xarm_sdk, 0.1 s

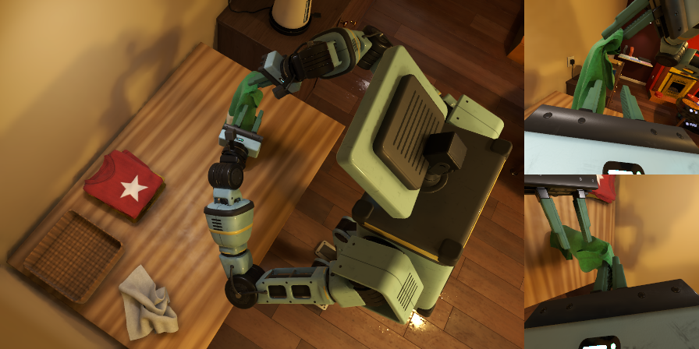R 565 -9 457, 62 22 -75, 71 26 66, 5. L 537 29 383, 25 -97 -3, -97 -25 1, 34. Base. Camera 265 567 1412, 13 -36 -92, -82 -56 10
right.set_servo_cartesian([564.9, -9.3, 456.7, 138.8, 0.4, 109.7])
right.set_gripper_position(40)
left.set_servo_cartesian([536.6, 29.3, 382.7, 167.7, -88.2, -63.1])
left.set_gripper_position(263)
base.move(0.0, 0.0, 0.0)

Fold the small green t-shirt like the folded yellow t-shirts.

right.set_servo_cartesian([564.8, -9.2, 456.8, 138.8, 0.3, 109.6])
right.set_gripper_position(20)
left.set_servo_cartesian([541.3, 14.4, 383.4, 167.4, -88.4, -62.6])
